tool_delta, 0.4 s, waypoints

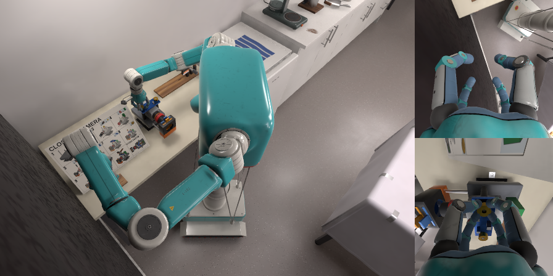R -311 1075 918, 0 100 1, -3 -1 100, 18, tips 0 -14 123, 14 0 123, 0 18 123, -17 0 122. L -311 804 372, 0 100 0, 28 0 96, 53, tips 0 33 123, 33 0 123, 0 -33 123, -33 0 123. Base. Camera 2064, 4 83 56, 100 -4 0

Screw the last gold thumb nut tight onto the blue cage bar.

R499499500501499572486t500514492i477500485m501478487r520500489 L499500500500500500499t500500500i500500500m500500500r500500500 B500500499
